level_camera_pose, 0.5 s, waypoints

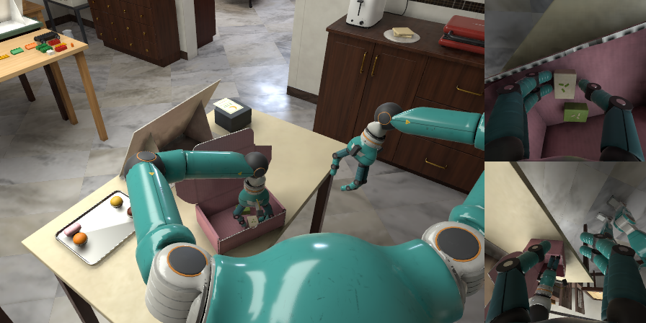R 298 735 796, -37 93 -2, 49 18 -86, 44, tips 0 -31 145, 12 30 147, -12 30 147. L 40 877 748, 0 100 0, -99 0 -15, 40, tips 0 29 145, 12 -28 146, -12 -28 146. Base. Camera 897, 0 64 77, 100 -1 0
R574684449463593498549518414044t500500500i500500500m500500500 L510719437500600500401500485040t500500500i500500500m500500500 B500500500

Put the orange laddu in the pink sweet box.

L504696436499600500401499485040
